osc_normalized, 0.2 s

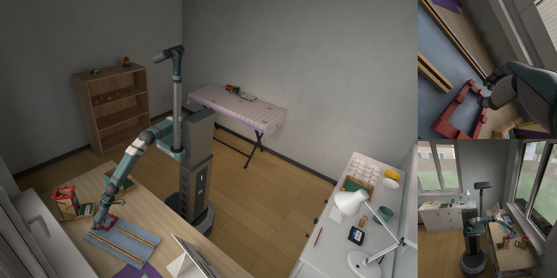R -8 741 46, 17 7 -98, -31 95 1, 30, tips 15 24 124, 21 69 125, 4 69 125. Base. Camera -951 1032 1284, 49 -66 -56, -77 -63 8

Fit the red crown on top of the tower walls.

[-0.001, 0.002, -0.084, 0.000, 0.000, 0.000, 0.37, 0.000, 0.000, 0.000, 0.000, 0.000, 0.000, 0.000, 0.000, 0.000, 0.000, 0.000, 0.000]
